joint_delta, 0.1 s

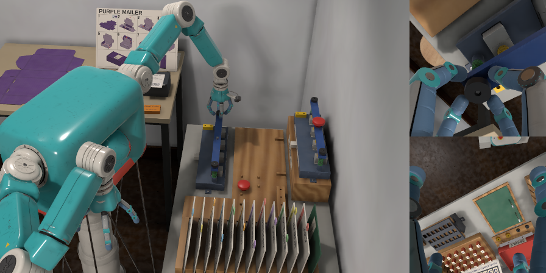R joints 68 63 -26 136 -64 116 -127, 282 -248 401, 0 0 -100, 79 62 0, 126, tips 0 -73 123, 72 0 123, 0 72 123, -72 0 123. L joints 14 114 -77 98 124 -31 95, 160 681 111, 0 1 -100, 55 -83 -1, 35, tips 0 24 123, 24 0 123, 0 -24 123, -24 0 123. Torso joints 553. Base. Camera 896 -935 1388, -35 70 -62, 89 45 1

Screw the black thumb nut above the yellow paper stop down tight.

L486498514495508495763501i500500500m500500500r500500500 B500500500
